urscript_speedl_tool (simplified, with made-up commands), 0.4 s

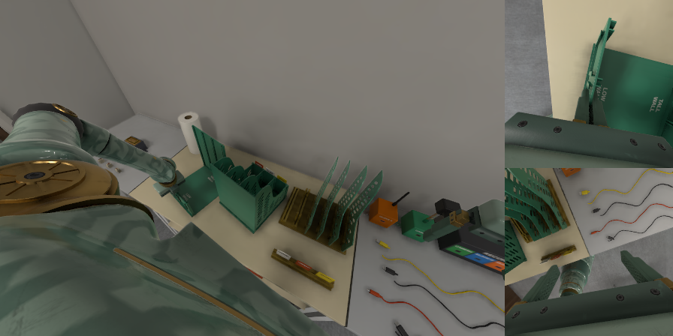R 414 350 93, 0 100 0, 81 0 -59, 110. L -360 653 436, -19 97 18, 68 0 74, 3. Base. Head 36 48. Camera 736, 0 74 67, 100 0 0

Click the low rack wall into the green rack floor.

right: speedl(in_tool([-0.001, 0.001, 0.000, 0.00, 0.00, 0.00]), a=5)
right: rq_move(0)
left: speedl(in_tool([-0.005, 0.000, 0.031, 0.00, 0.00, 0.00]), a=5)
left: rq_move(254)
set_base([0.000, 0.000, 0.000])
set_head([0.00, 0.00])
